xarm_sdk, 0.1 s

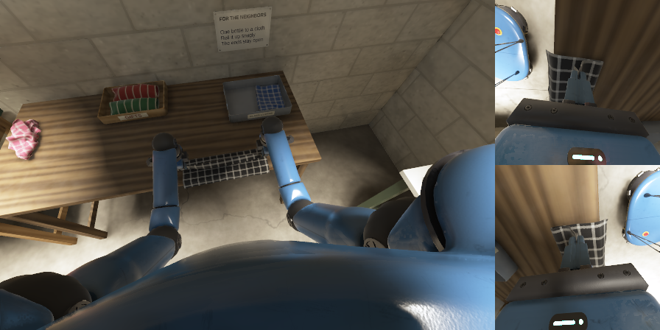R 551 -186 73, 14 0 -99, -99 0 -14, 3. L 554 191 69, 14 0 -99, 99 0 14, 3. Base. Camera 94 -12 836, 47 -9 -88, -19 -98 0
right.set_servo_cartesian([551.1, -186.1, 72.6, -172.2, -0.2, -90.1])
right.set_gripper_position(25)
left.set_servo_cartesian([554.3, 191.5, 68.8, 172.2, -0.1, 90.1])
left.set_gripper_position(25)
base.move(0.0, 0.0, 0.0)

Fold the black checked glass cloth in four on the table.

right.set_servo_cartesian([536.1, -186.6, 59.1, -177.4, -0.2, -90.1])
right.set_gripper_position(35)
left.set_servo_cartesian([541.1, 191.8, 56.6, 177.3, 0.0, 90.1])
left.set_gripper_position(30)
base.move(-0.1, 0.2, 0.0)
